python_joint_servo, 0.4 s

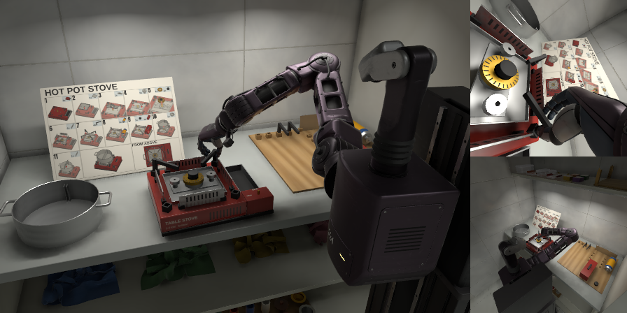R joints 31 118 -37 133 61 -68 63, 331 -458 113, -13 -31 -94, 88 -48 4, 19, tips 12 23 104, 20 55 105, 5 55 105, -8 34 56, -18 33 50. Torso joints 538. Base. Camera 407 556 643, -13 -87 -47, -99 14 1
arm.servo_j([0.537, 2.062, -0.640, 2.313, 1.056, -1.182, 1.101])
arm.gripper.move(0.019)
arm.move_thumb(0.012, 0.023, 0.104)
arm.move_index(0.020, 0.055, 0.105)
arm.move_middle(0.005, 0.055, 0.105)
arm.move_ring(-0.008, 0.034, 0.056)
arm.move_little(-0.018, 0.033, 0.050)
torso.move(0.538)
base.move(0.000, 0.000, 0.000)

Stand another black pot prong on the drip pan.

arm.servo_j([0.592, 2.136, -0.659, 2.215, 1.185, -1.187, 1.098])
arm.gripper.move(0.021)
arm.move_thumb(0.013, 0.023, 0.104)
arm.move_index(0.020, 0.057, 0.105)
arm.move_middle(0.005, 0.056, 0.105)
